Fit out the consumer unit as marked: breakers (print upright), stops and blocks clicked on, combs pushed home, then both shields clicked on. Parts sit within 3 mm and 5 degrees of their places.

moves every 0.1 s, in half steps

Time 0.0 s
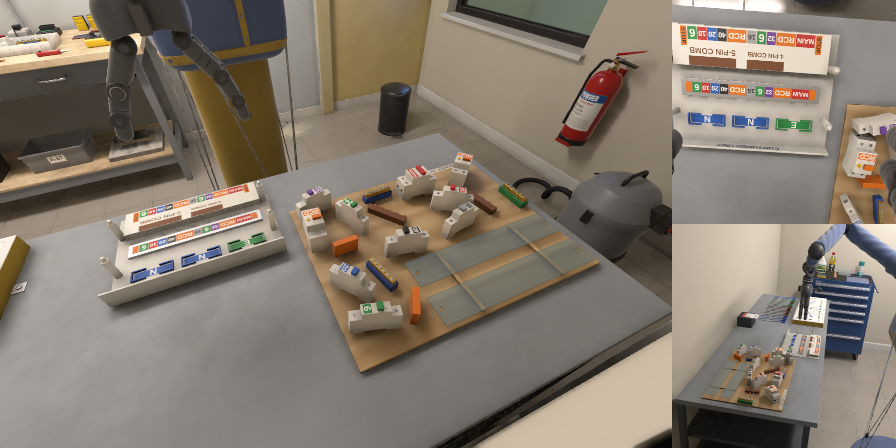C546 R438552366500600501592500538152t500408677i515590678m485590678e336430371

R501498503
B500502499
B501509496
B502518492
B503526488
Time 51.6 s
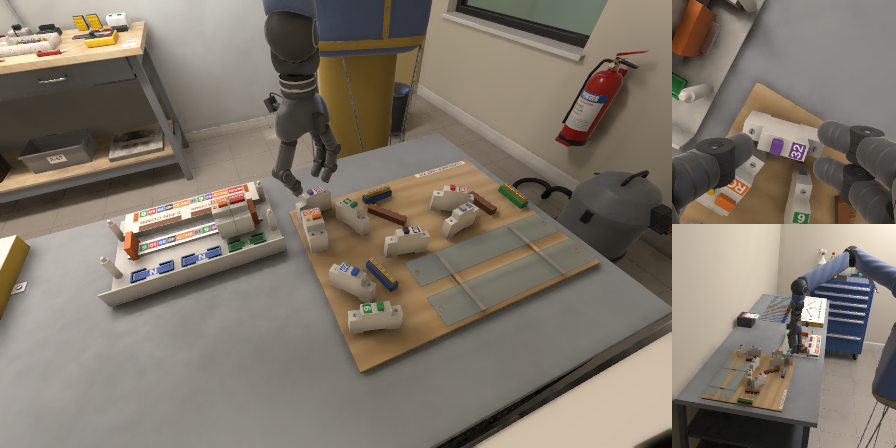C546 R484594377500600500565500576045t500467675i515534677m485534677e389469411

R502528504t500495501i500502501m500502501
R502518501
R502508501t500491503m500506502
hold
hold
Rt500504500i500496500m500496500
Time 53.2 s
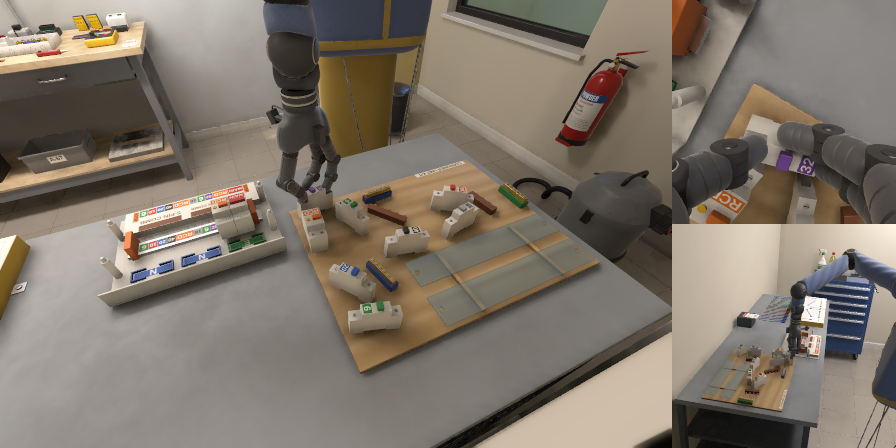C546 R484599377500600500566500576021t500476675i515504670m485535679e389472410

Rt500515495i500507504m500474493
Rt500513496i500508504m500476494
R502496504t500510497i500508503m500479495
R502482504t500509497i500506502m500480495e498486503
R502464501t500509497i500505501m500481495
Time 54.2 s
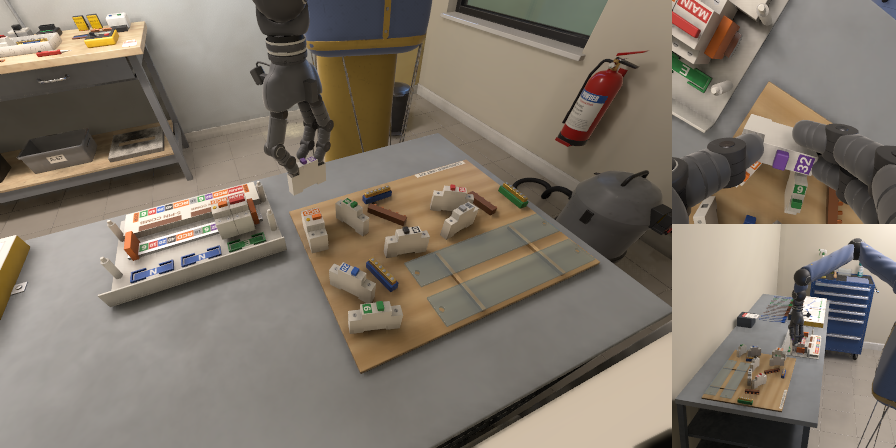C546 R480578376500600500559500581029t500473676i515515675m485533679e386456416

R409468477502442501500t500513496i500499500m500481495e448470549
R400490473502432501500t500512496i500501500m500482495e444490547
R406496475502430501500t500511497i500502501e450498541
R411498478501428503500e457498539
R412496480501428503500t500510497m500480495e461498536
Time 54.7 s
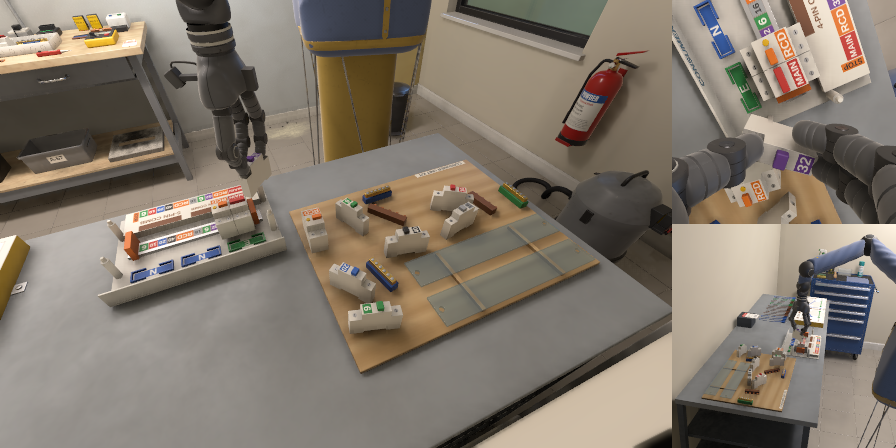C546 R455574369500600501503499600029t500473676i515516675m485533679e373451428

R409494477500428500500e460500538
R408498476500430500500m500481495e461506536
R415510479499442502500i500501500m500482495e464522529
R434520484501458503500
R461526490501472503500t500510497
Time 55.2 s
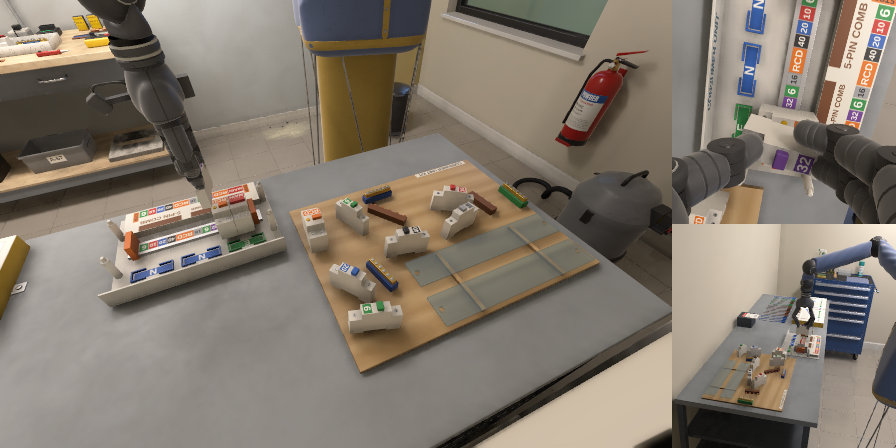C546 R432577363500600502449498586030t500473677i515517675m485533679e363453437

R483526496499484502500
R497516501
R502502504
Rt500511497m500481495
hold
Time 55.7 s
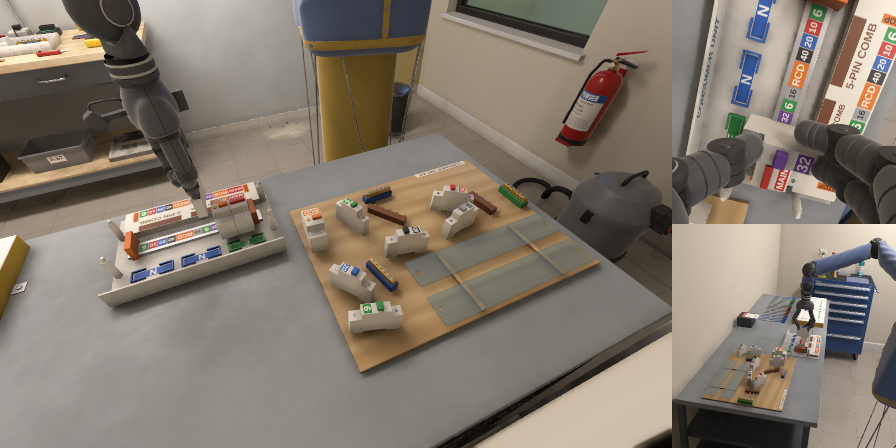C546 R429581362499600501443498582030t500473677i515517675m485533679e362455437

R502498501
R501508503501500498500
R501522506501498498500
R501538506
R503548502
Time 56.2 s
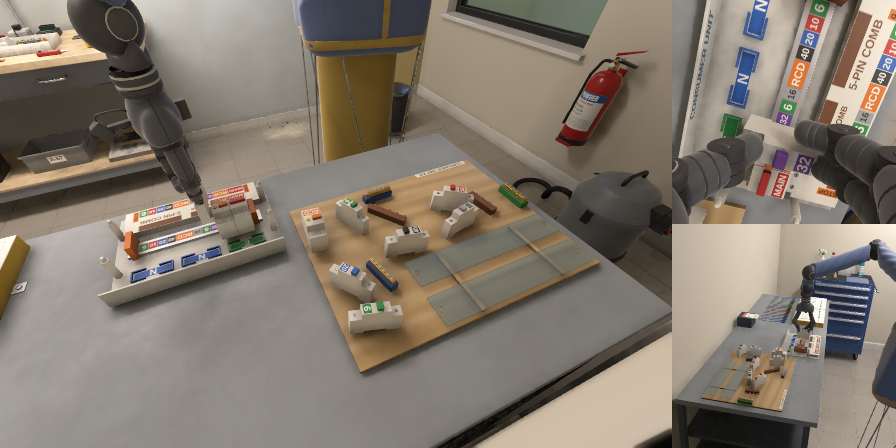C546 R429586363500600502442498581030t500472677i515517675m485533679e362458436

R503552502498500499500
R503548502
R502534504
R505522503500500500500t500510497
R505516503e495532497
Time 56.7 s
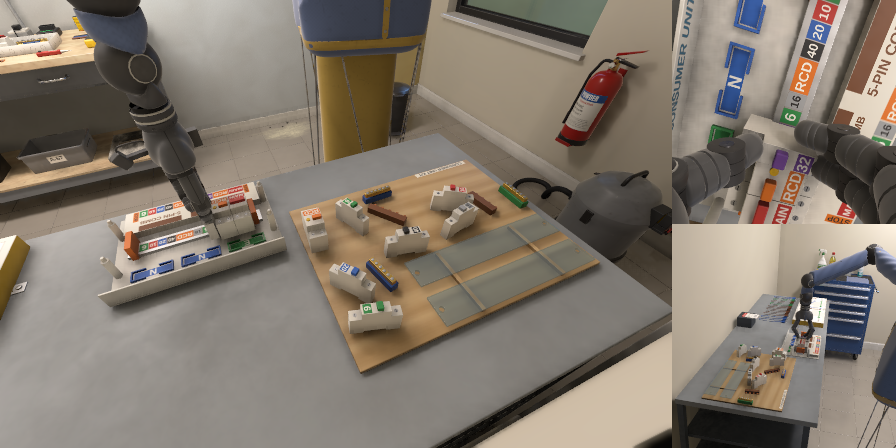C546 R429598363501600502442499581030t500472677i515517675m485533679e363464434

R503512502e494534498
R499510502
R501512503
R501516503
R501520503t500514495i500499500m500483496
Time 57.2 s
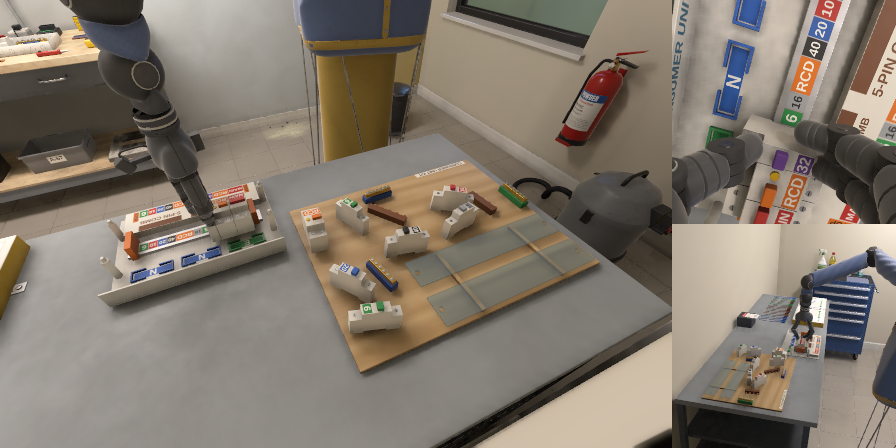C546 R430600363501600502442499581030t500473676i515517675m485533678e362468434

R501520503t500515495i500498500m500481496
Rt500517494i500496499m500480495
Rt500518494i500495499m500477495
Rt500518493i500496498
R499516504t500513496i500498499m500482497
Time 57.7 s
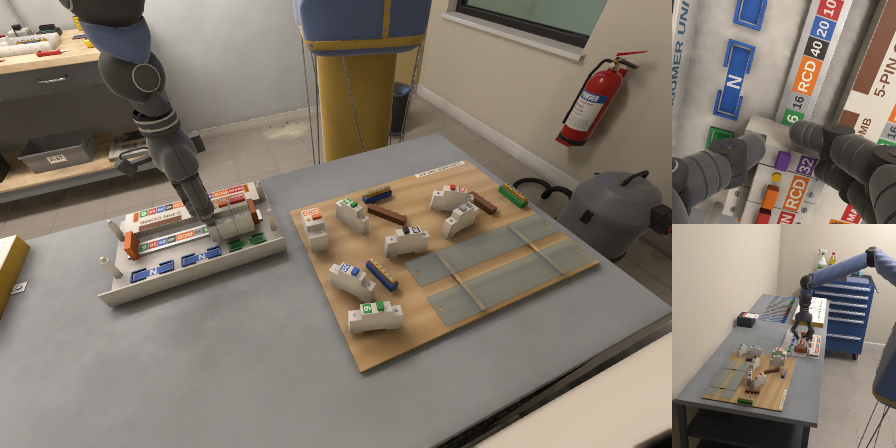C546 R430600363501600503442498581026t500475675i515512674m485534678e362468433

R499506504t500504499i500501500m500494499
R499496504t500499500i500504501m500501500
R499494504t500497500i500505501m500502500
Rt500496500i500506501m500503500
Rt500496500i500506501m500504500
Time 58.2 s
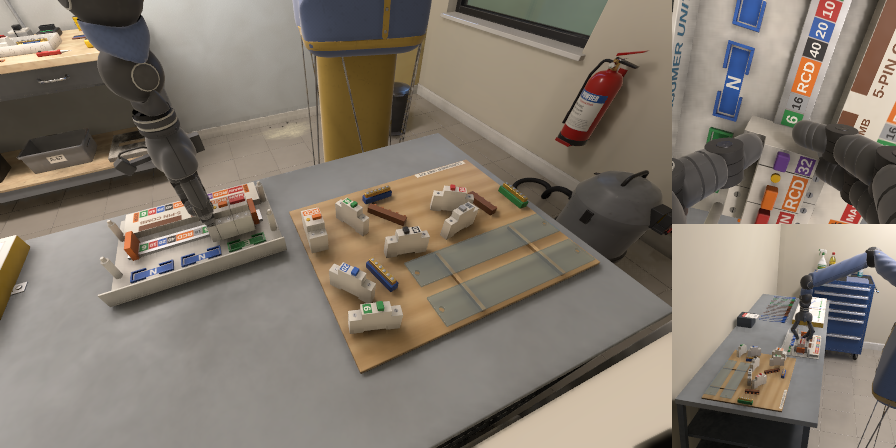C546 R429600363501600502442499581033t500471676i515516675m485536678e362468434

Rt500488501i500519503m500510500
Rt500490501i500519503m500506500
R502494504i500517502m500502500
R502480504t500497500i500509501m500496500
R503462502
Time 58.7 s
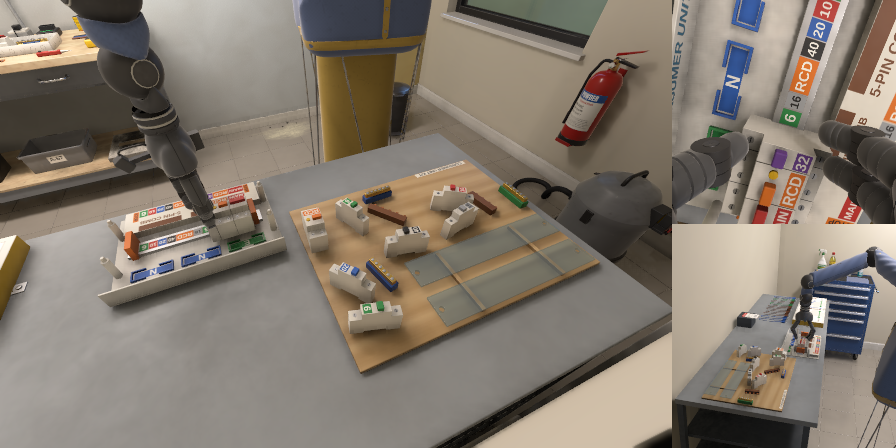C546 R429598363501600502442499581057t500461677i515537678m485542678e361468434

R516444501500498500500t500499500
R535436502500496500500i500501500
R568450503500492500500i500501500e532474474
R599472504500488500500e553476454
R614488502499486502500
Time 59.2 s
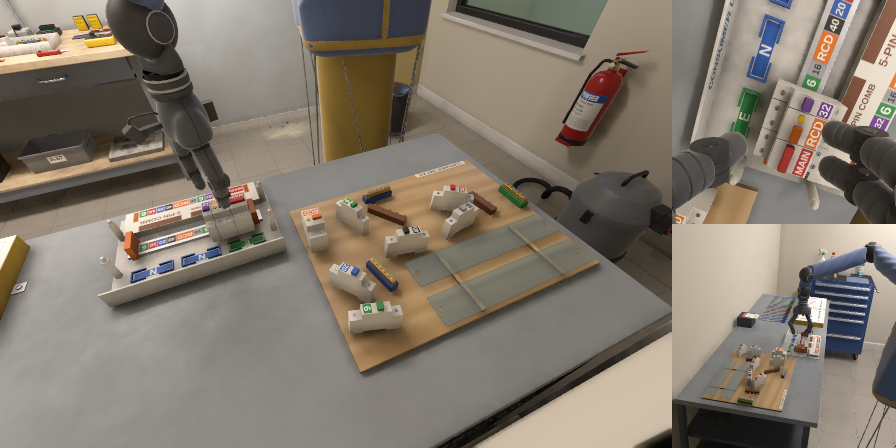C546 R443586363501600501437499578057t500460677i515539678m485539678e368461430

R617494502499484502500
R616498503500482500500
R613498504498482499500e570498446
R615496505498482499500e576494448
R618496505498480499500e581498448
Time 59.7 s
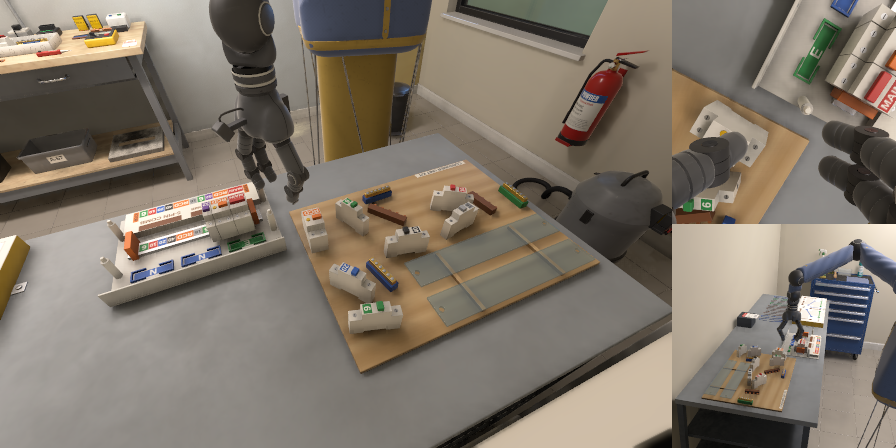C546 R474586363500600501426500567057t500460677i515539678m485539678e388458414

R616498503500482500500e581500451
R611498503500484500500e582502454
R597502503498488499500e572508462
R578508502498492499500e556514470
R551516503e538516480
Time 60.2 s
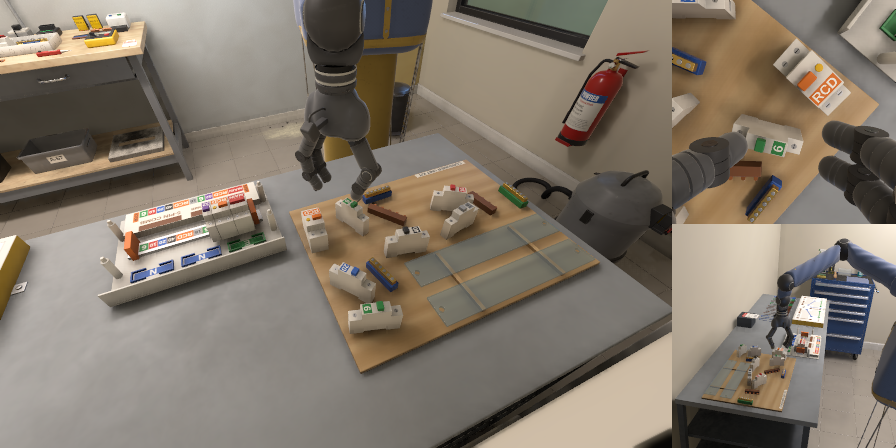C546 R501587363499600500417500556057t500460677i515539678m485539678e409458402

R528520505499496497500
R512512503
R503502502500500500500
hold
hold
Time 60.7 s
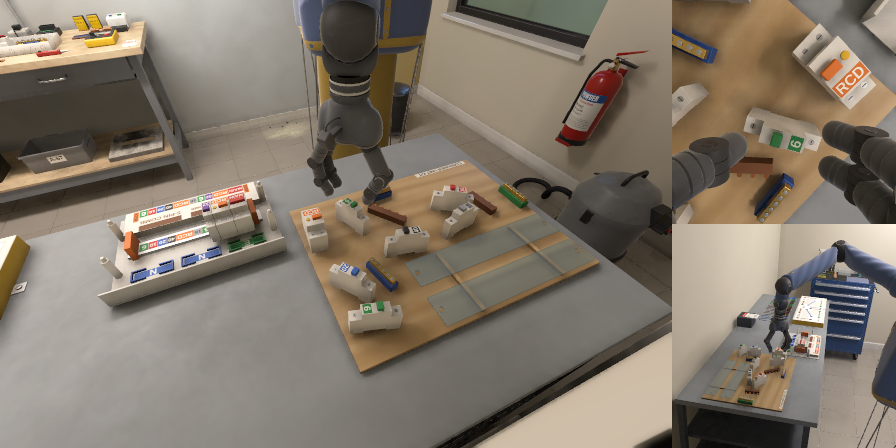C546 R505590364500600500417500555057t500460677i515539678m485539678e412460401

R503510502t500503500i500497500m500497500
R502524501t500506499i500496499m500495499
R502532501t500502500i500498500m500497500
R502534501t500507499i500495499m500494499
R502528504t500499500i500500501m500501500
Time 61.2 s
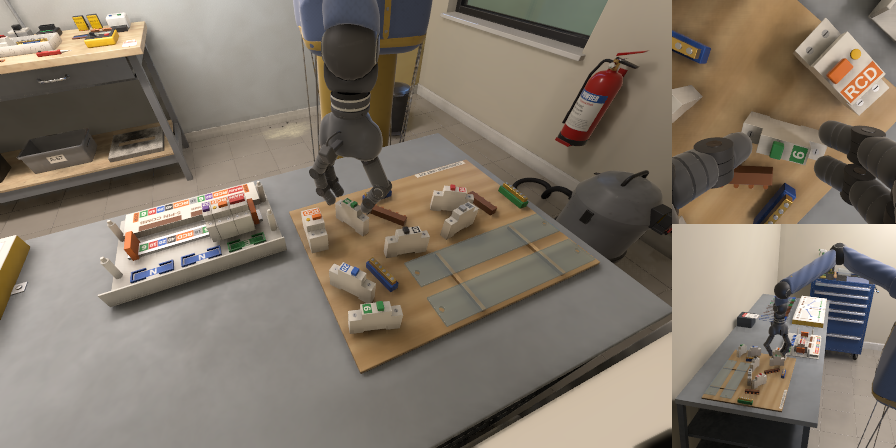C546 R505597363500600501417500555049t500464676i515536678m485535678e413465399

R502518504m500501500
R502510504
hold
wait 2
Rt500503500i500495499m500496500
Rt500511500i500489499m500489500
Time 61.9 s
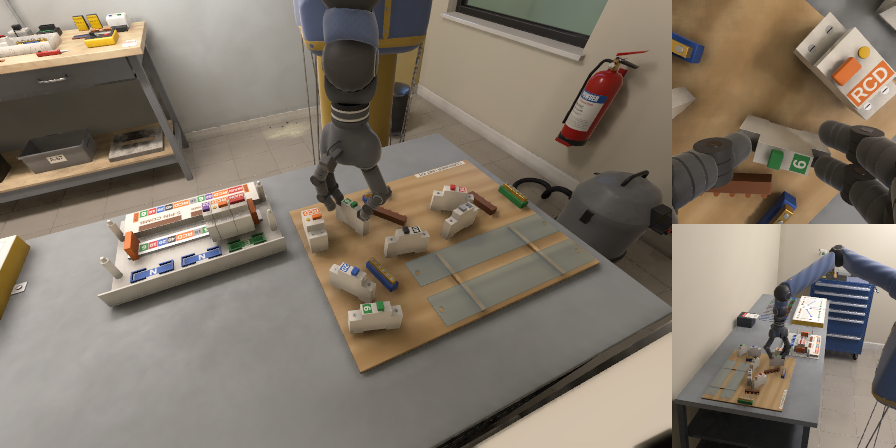C546 R505600364500600500417500555050t500463676i515536678m485536678e413466399

Rt500507499i500493499m500494499
Rt500519494i500485496m500485496
Rt500528488i500479493m500477492
Rt500530487i500479492m500474491
Rt500527490i500485495m500471491
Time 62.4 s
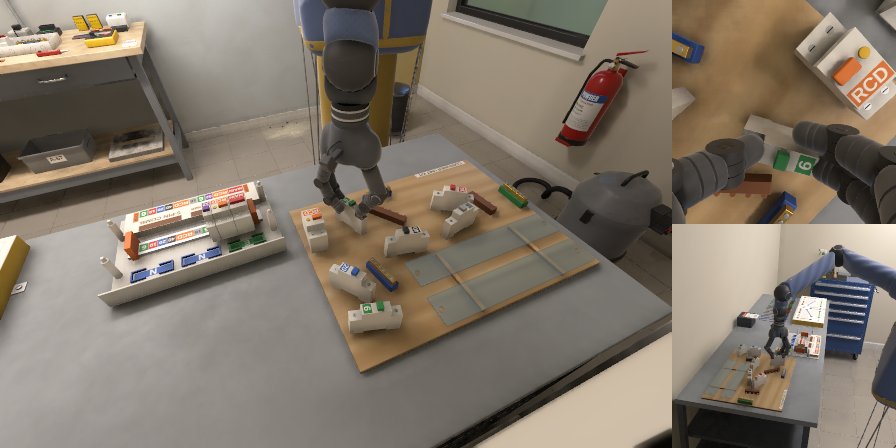C546 R505600364500600500417500555026t500474674i515512672m485533678e413466399

Rt500520494i500497500m500472492
Rt500512497i500506504m500475494
R502498501t500506499i500511505m500479495
Rt500506499i500510504m500480496
R502494501t500506498i500507502m500483496
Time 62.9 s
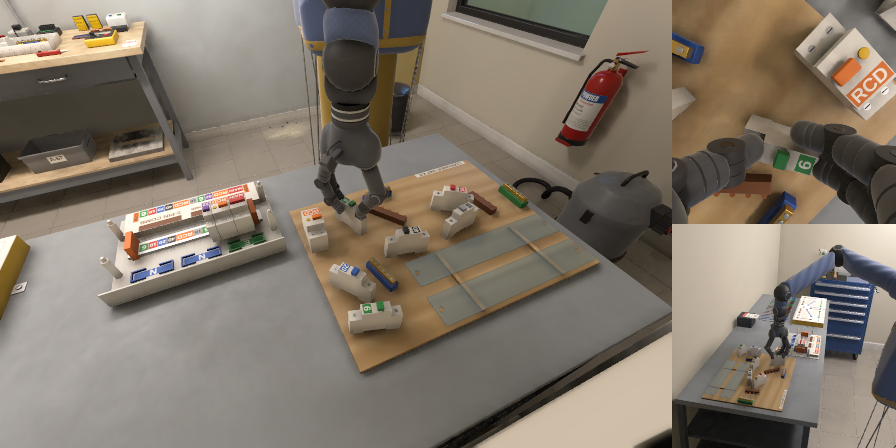C546 R505600363500600500417500555029t500473676i515515675m485533678e414466399

R503480502i500504501m500485497
R502460504t500507498i500503501m500487497
R502436504e492460512
R499418502t500510497i500499500m500485496
R481404499500502500500t500512496i500497499m500483496
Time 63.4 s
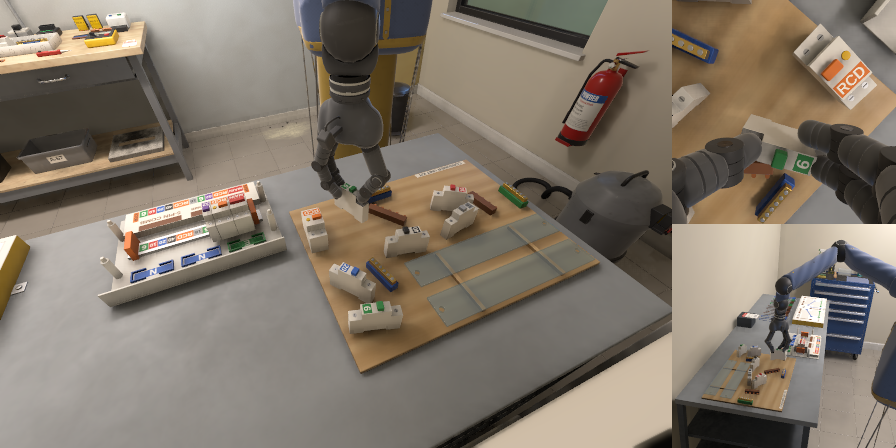C546 R504587364500600500417500555032t500471676i515520676m485532678e412458401

R457406500500506500500t500515495i500495498m500481495
R421436500500510500500t500517494i500494498m500479494
R395472499502512501500t500518493i500494498m500477493e419490544
R383494498502516501500t500520492i500495498m500476492e415502547
R381498497502518501500t500518494i500497499e417508548
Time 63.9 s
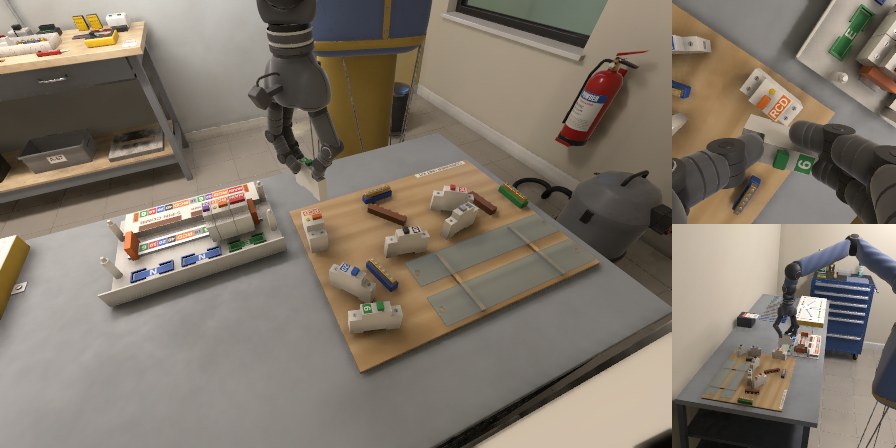C546 R482574363501600500422500563027t500473675i515512673m485533679e393452413

R381496497502518501500t500519493i500497499m500474492e420512550
R381496497501518503500e424512552
R383496498501518503500t500517494i500500501e428514553
R383496498501518503500t500516495m500476493e433512553
R381496497501518503500i500502501m500478494e434514555
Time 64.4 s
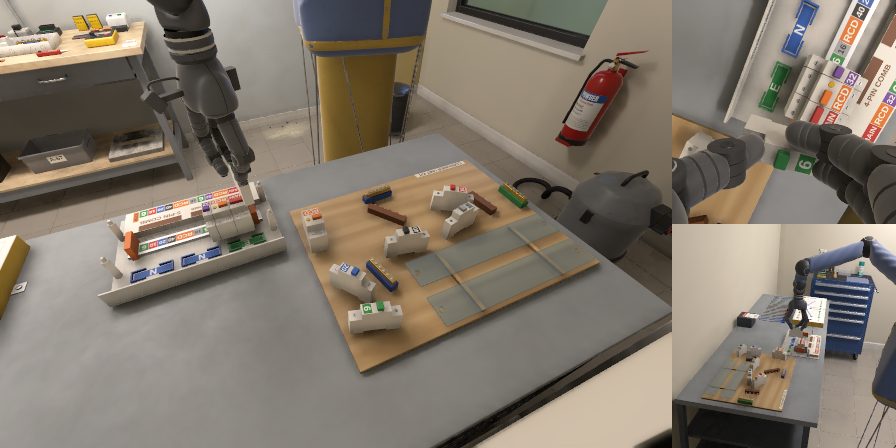C546 R449574362500600501434499575026t500474675i515511673m485533679e371454428

R386498498501516503500t500515496m500477494e441518552
R403510500501512503500t500514496i500502501m500479495e453520541
R426520498501508503500t500512496i500502501m500480495e467520528
R458526498499506502500t500511497i500503501m500481495e481520514
R483528500t500509497i500504501m500482495e494518501
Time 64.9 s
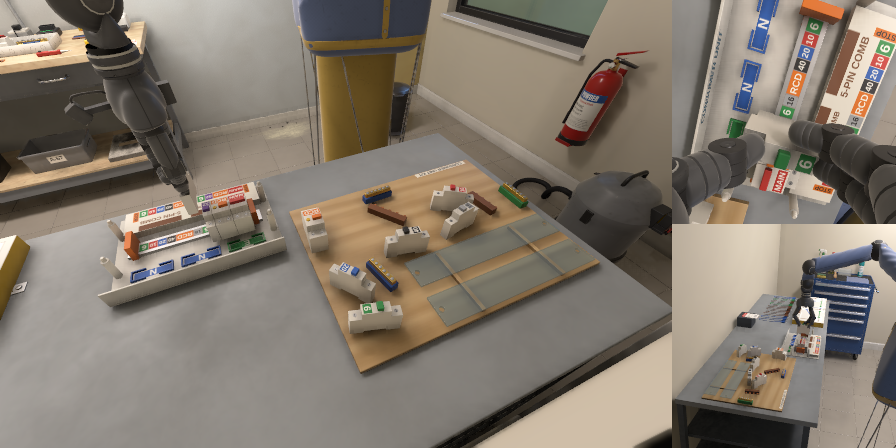C546 R426578361500600501442499582027t500474676i515513675m485534679e360458438

R496516502t500508498
Ri500503501m500483496
R502496504500500500500m500481495
Rt500509497i500501500m500481495
R503498502
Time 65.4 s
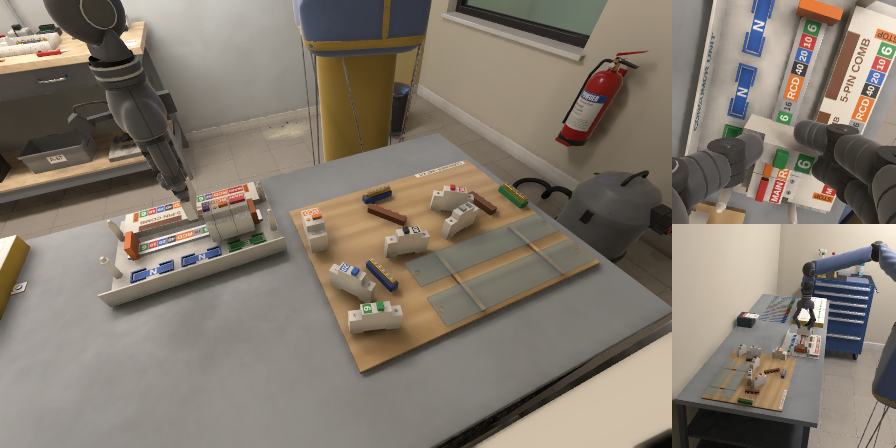C546 R425581361499600501443498582030t500473677i515517676m485533679e360459439

R503508502
R505520503501498498500
R504536505
R502548504t500511496
R503552502
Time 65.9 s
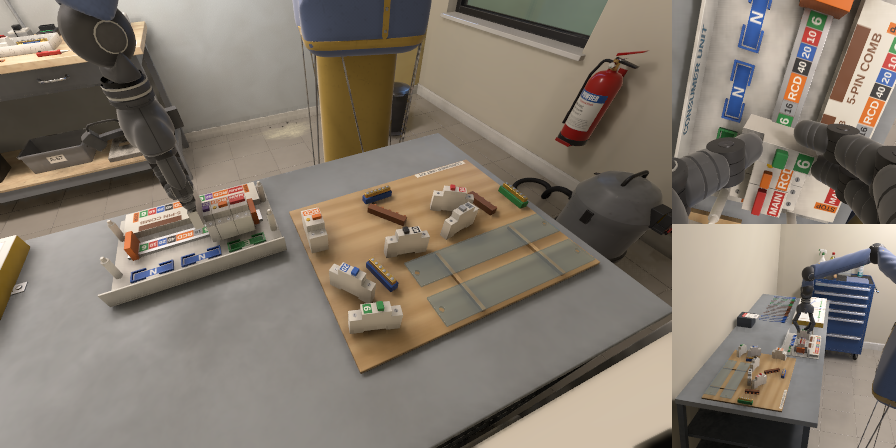C546 R425589361500600502442498581030t500472677i515517675m485532679e360464437

R503546502i500499500m500481495
R503536502t500512496m500480494
R503524502t500513496i500498499
R502516504m500479494
R502512504e503506495
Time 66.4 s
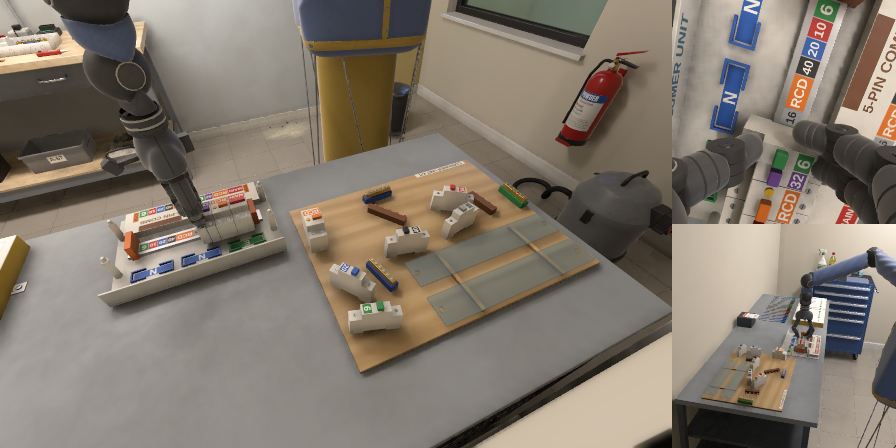C546 R426599361500600502442498581029t500472676i515515675m485532679e361469435

R503510502
R502512501
R502516501t500513496i500499500m500481495
R501518503t500514496i500498500m500480495
R501518503t500517494i500497499
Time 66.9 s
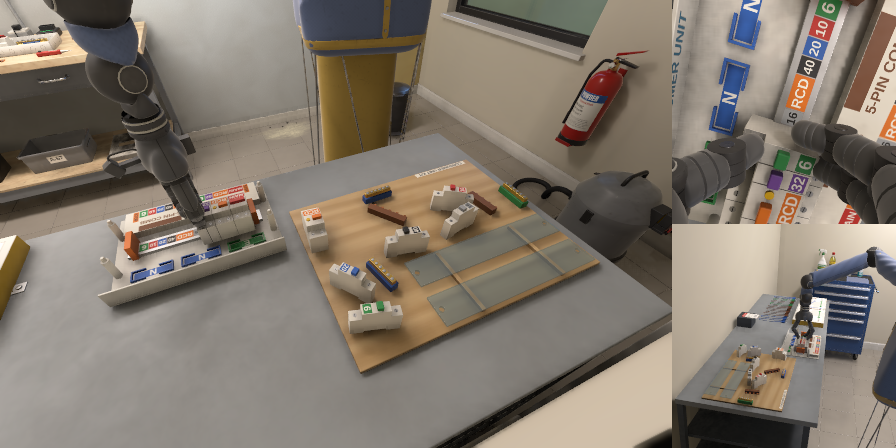C546 R426600361500600502442498581028t500474676i515514674m485533678e361469434

Rt500518494i500497499m500477495
hold
hold
R499506504t500509497m500488498
R499496504t500499500i500501500m500499500
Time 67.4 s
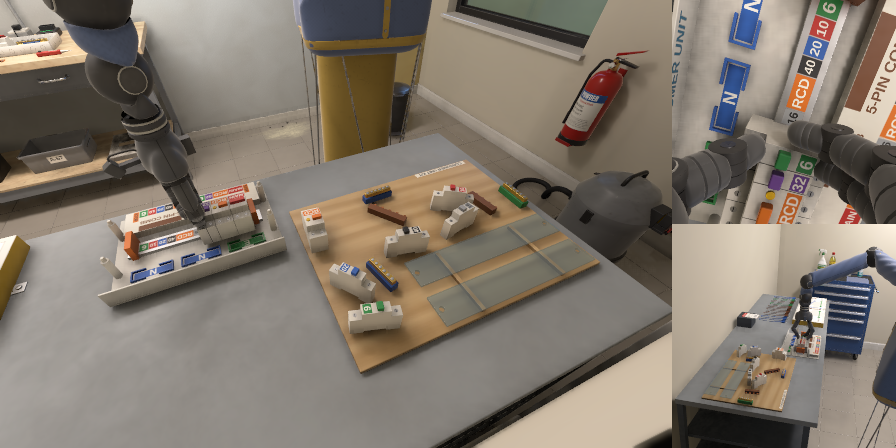C546 R426600361500600503442498581026t500474675i515512674m485534678e362469434

R499494504497500501500t500498500i500502500m500501500
Rt500497500i500504501m500503500
R502494504t500497500i500505501m500504500
Rt500492500i500515502m500508500
Rt500489501i500521503
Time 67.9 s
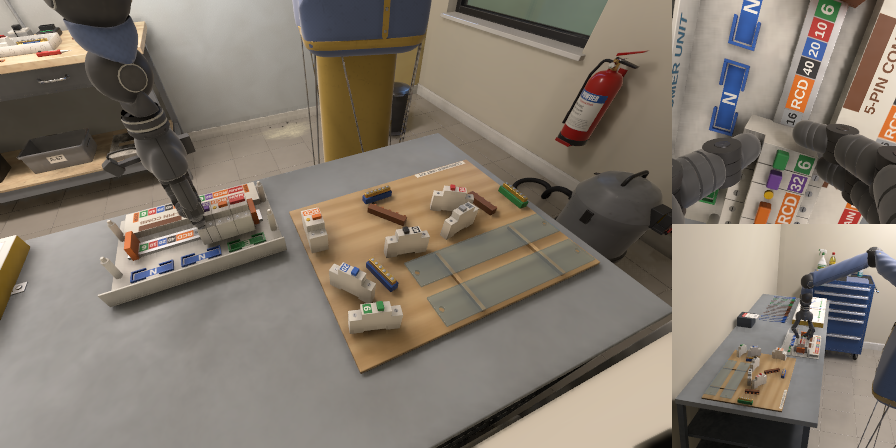C546 R426599361500600502442499581037t500469676i515518675m485539679e361468435

R503494502i500519503m500503500
R502480501i500513502m500498499
R503460502i500507501
R519442503500496500500m500497500
R541434504500492500500e516470491
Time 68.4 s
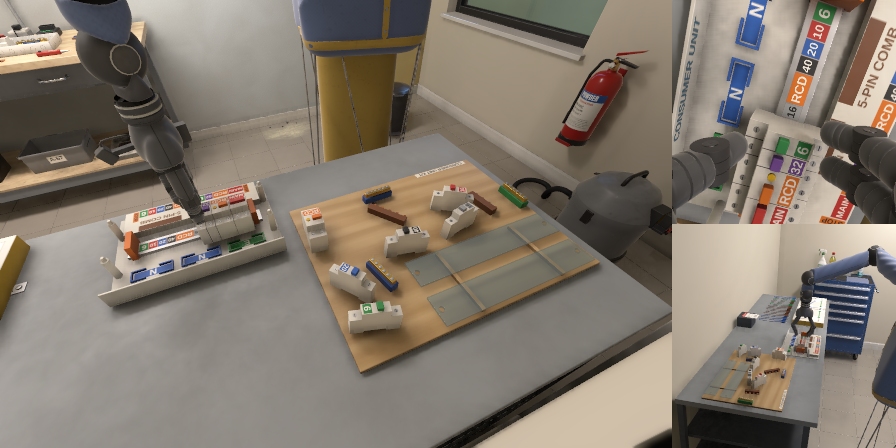C546 R427592361500600501441499581056t500460677i515538678m485540678e360465436

R577450501500484500500e538470468
R607474502502478501500e557480447
R624492502502472501500e569488438
R626498503500470500500e573492438
R625498505498466499500e576492441
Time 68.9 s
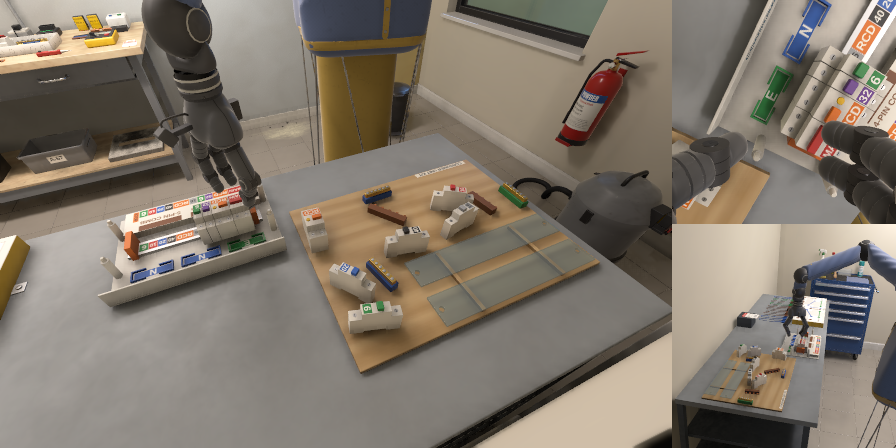C546 R454586361499600501425498566056t500460677i515538678m485539678e376459423

R623496504499464497500
R625496505501462498500
R625498505500460500500
R624496502498460499500e591490451
R624498502499460497500
